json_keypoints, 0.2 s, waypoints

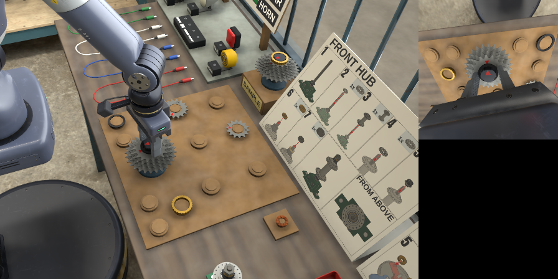R 370 -190 86, 1 0 -100, -20 98 0, 43. Base. Camera 213 -766 828, 30 56 -77, 92 -40 7
{"arm": {"points": [368.9, -190.0, 206.2, 375.8, -220.8, 86.2, 363.3, -158.8, 86.2]}, "base": [0.0, 0.0, 0.000]}

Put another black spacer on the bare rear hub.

{"arm": {"points": [369.3, -190.1, 200.8, 375.0, -214.7, 80.8, 365.0, -165.0, 80.9]}}
